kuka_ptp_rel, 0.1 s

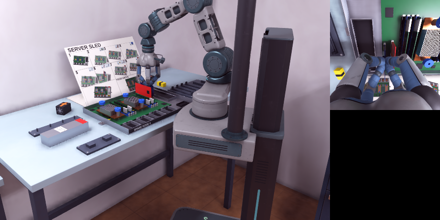R joints 91 -77 18 108 -1 53 -33, 417 -251 84, 2 0 -100, 94 34 2, 1, tips 0 -10 155, 10 0 156, 0 9 156, -10 0 156. Torso joints 583. Base. Camera -149 1161 584, 30 -87 -39, -95 -32 0

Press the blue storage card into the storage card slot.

PTP_REL {A1 -0.13, A2 0.13, A3 0.43, A4 0.00, A5 0.00, A6 -0.38, A7 0.00}
GRIP(0.0)
